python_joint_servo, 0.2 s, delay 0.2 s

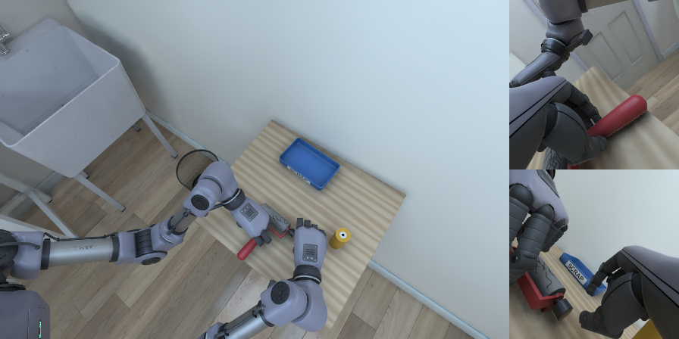R joints 58 -16 57 46 -66 -54, 736 77 50, 31 50 -81, 35 73 59, 14, tips 15 25 124, 22 63 124, 5 44 69, -11 40 61, -27 37 56. L joints 43 -4 95 41 -105 -39, 609 109 20, 10 -19 -98, -42 88 -22, 16, tips 15 -31 124, 22 -63 126, 5 -62 125, -12 -43 56, -28 -40 51. Torso joints 273. Base. Camera 594 -72 802, 9 44 -89, 94 -34 -7
right.servo_j([1.013, -0.284, 0.993, 0.795, -1.149, -0.939])
right.gripper.move(0.014)
right.move_thumb(0.015, 0.025, 0.124)
right.move_index(0.022, 0.063, 0.124)
right.move_middle(0.005, 0.044, 0.069)
right.move_ring(-0.011, 0.040, 0.061)
right.move_little(-0.027, 0.037, 0.056)
left.servo_j([0.753, -0.066, 1.662, 0.721, -1.841, -0.676])
left.gripper.move(0.016)
left.move_thumb(0.015, -0.031, 0.124)
left.move_index(0.022, -0.063, 0.126)
left.move_middle(0.005, -0.062, 0.125)
left.move_ring(-0.012, -0.043, 0.056)
left.move_little(-0.028, -0.040, 0.051)
torso.move(0.273)
base.move(0.000, 0.000, 0.000)

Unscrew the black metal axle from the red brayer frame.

right.servo_j([1.102, -0.301, 0.872, 0.808, -1.206, -1.830])
right.gripper.move(0.017)
right.move_thumb(0.015, 0.024, 0.124)
right.move_index(0.022, 0.068, 0.125)
right.move_middle(0.005, 0.044, 0.073)
right.move_ring(-0.011, 0.040, 0.066)
right.move_little(-0.027, 0.037, 0.059)
left.servo_j([0.735, -0.070, 1.660, 0.712, -1.838, -0.684])
left.gripper.move(0.002)
left.move_thumb(0.020, -0.070, 0.105)
left.move_index(0.020, -0.041, 0.117)
left.move_middle(0.005, -0.045, 0.116)
left.move_ring(-0.012, -0.042, 0.056)
left.move_little(-0.027, -0.040, 0.051)
